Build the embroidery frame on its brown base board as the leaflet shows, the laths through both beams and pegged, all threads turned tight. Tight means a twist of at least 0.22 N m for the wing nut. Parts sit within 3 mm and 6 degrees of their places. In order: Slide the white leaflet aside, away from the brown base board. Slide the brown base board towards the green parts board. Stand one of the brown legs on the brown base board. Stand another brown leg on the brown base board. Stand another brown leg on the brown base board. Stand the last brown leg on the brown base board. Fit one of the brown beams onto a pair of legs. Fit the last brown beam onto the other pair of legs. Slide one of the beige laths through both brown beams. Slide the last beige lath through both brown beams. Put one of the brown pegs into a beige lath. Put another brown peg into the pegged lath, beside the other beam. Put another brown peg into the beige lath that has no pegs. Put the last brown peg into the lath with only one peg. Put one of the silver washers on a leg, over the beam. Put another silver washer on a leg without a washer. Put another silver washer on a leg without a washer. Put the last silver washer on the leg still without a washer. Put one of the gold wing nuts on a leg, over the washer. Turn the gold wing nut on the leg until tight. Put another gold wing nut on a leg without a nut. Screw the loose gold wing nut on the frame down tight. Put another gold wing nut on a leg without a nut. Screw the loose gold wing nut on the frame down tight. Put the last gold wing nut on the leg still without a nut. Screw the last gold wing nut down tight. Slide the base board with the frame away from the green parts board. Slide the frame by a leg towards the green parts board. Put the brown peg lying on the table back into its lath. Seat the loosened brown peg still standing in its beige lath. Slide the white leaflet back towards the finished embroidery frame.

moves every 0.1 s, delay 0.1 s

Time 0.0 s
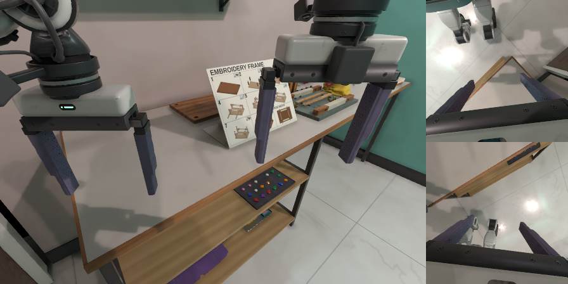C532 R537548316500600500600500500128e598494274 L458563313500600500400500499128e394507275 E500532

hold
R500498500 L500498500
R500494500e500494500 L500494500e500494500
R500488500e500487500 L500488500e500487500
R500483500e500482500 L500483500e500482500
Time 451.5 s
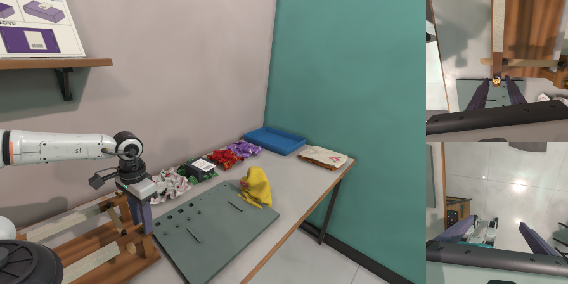C524 R590552259500600500566500425128e599497185 L449619361500600500422500562044e394532313 E549524

L500501500500475500500
L501501500500461500500
L501500500500451500500
L500499500500447500500e501501501
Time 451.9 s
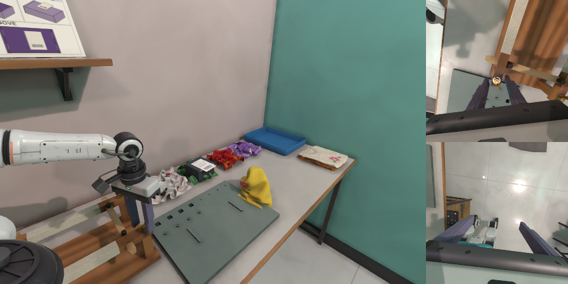C524 R590552259500600500566500425128e599497185 L449619361500600500405500531044e394532313 E549524

L500500500500446500500
L500500500500446500500
L500500500500446500500
L500500500500445500500e500501500
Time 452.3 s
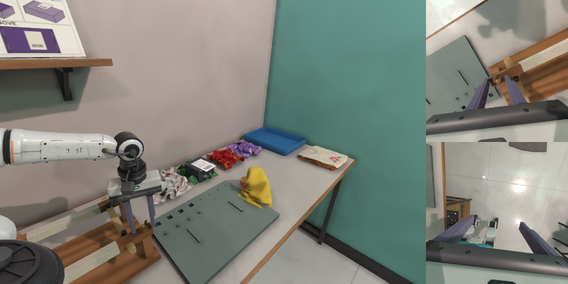C524 R590552259500600500566500425128e599497185 L449619360500600500412500452044e394532313 E549524

L500500500500445500500
L500500501500446500500
L500500500500446500500
L500500500501451500500e499502499
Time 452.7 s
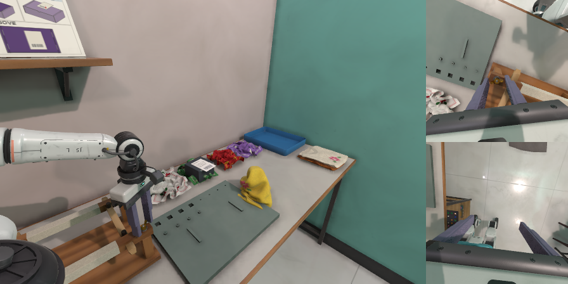C524 R590552259500600500566500425128e599497185 L449619361500600499477499403044e394531313 E549524

L500500500500458500500
L500500500500472500500
hold
L500500500500498500500
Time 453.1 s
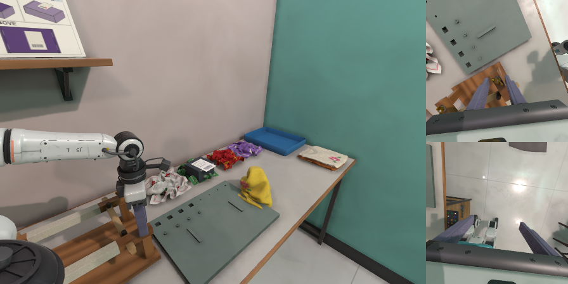C524 R590552259500600500566500425128e599497185 L449619361500600500540500408044e394531313 E549524

L500500500500500500460
L500500500500500500460
L500500500500500500460
hold
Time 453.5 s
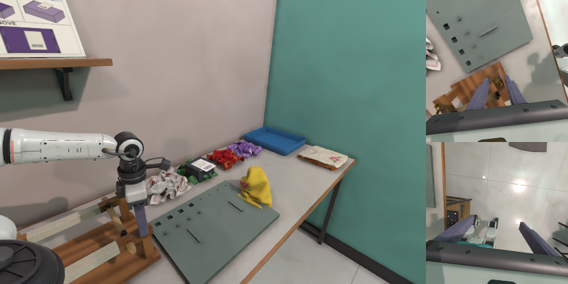C524 R590552259500600500566500425128e599497185 L449619361500600500540500408044e394531313 E549524

L500500500500500500466
hold
hold
L500500500500515500500
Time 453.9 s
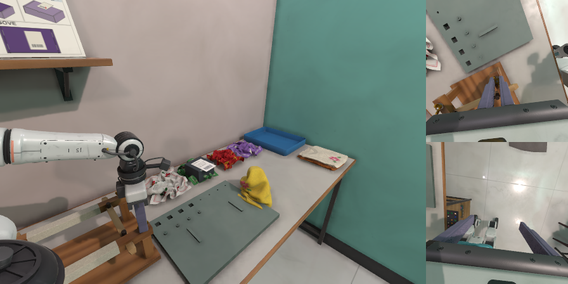C524 R590552259500600500566500425128e599497185 L449619361500600500540500408013e394531313 E549524

L500500500500537500500
L500500500500543500500
L500500500500534500500
L500500500500527500500
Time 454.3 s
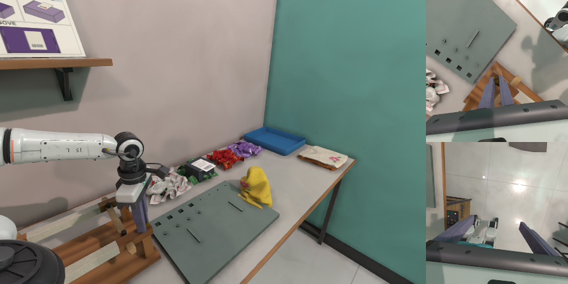C524 R590552259500600500566500425128e599497185 L449619361500600500487500401013e394531313 E549524

L500500500500525500500
L500500500500525500500
L500500500500525500500e499505500
L500500500500525500500
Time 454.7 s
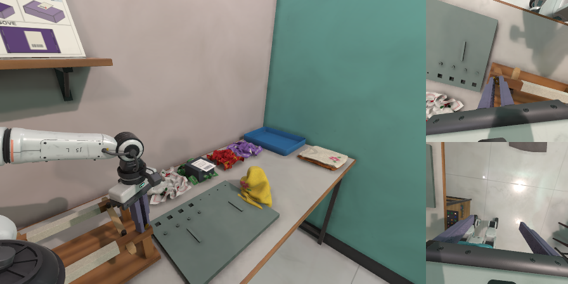C524 R590552259500600500566500425128e599497185 L449619361500600500455500410013e394531313 E549524

L500500500500525500500
L500500500500525500500
L500500500499525500500
L500500500499526500500
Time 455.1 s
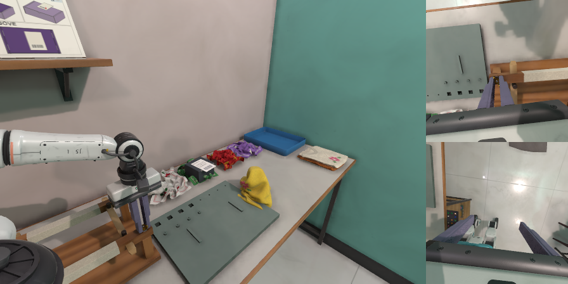C524 R590552259500600500566500425128e599497185 L449619361500600500426500433013e394532313 E549524

L500500500500526500500
L500500500500522500500
L500500500500516500500
L500500500500494500500
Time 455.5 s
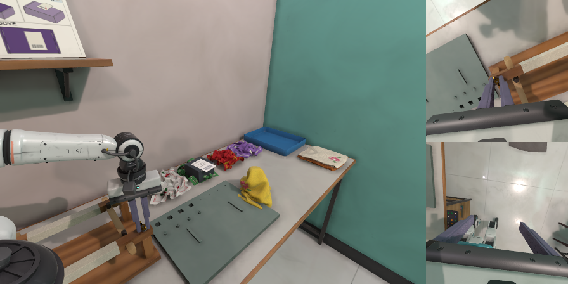C524 R590552259500600500566500425128e599497185 L449619361500600500409500459013e394532313 E549524

hold
hold
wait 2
L500500500500499500531
hold
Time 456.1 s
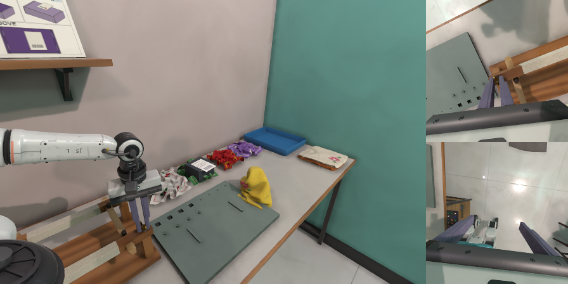C524 R590552259500600500566500425128e599497185 L449619361500600500412500453013e394532313 E549524

hold
hold
hold
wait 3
L500493500
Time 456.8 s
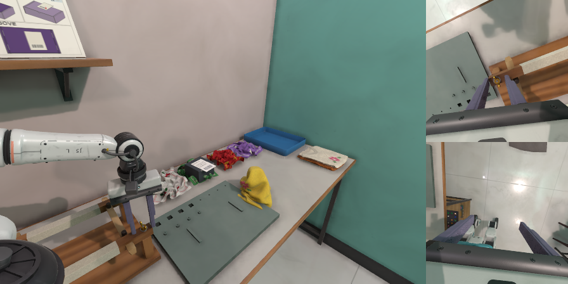C524 R590552259500600500566500425128e599497185 L449619361500600500412500453044e394532313 E549524

L500485500500500500516
L498480499
L494475499
L487467498
